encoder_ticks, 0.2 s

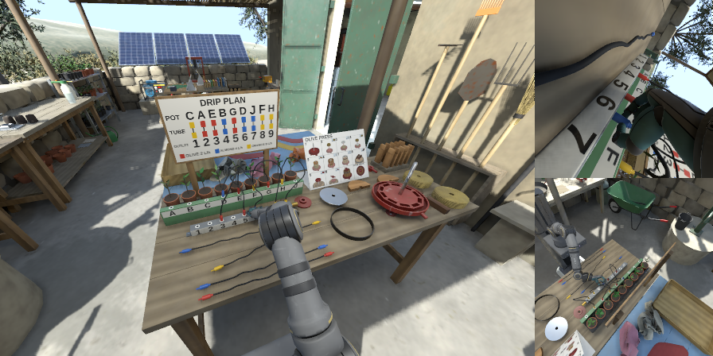R joints -4 53 -28 92 -58 -67 -31, 659 -35 892, 93 -5 -36, 6 100 0, 2, tips 14 29 89, 16 48 91, 5 38 52. Torso joints 522. Base. Head -20 34. Camera 24 129 1513, 78 -28 -57, -34 -94 0
1999,2652,1728,3093,1391,1282,1698,2,14,29,89,16,48,91,5,38,52,522,0,0,2048,1823,2440

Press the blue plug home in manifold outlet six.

1998,2646,1726,3095,1388,1282,1702,0,16,42,81,19,33,82,5,38,52,523,0,0,2048,1823,2440
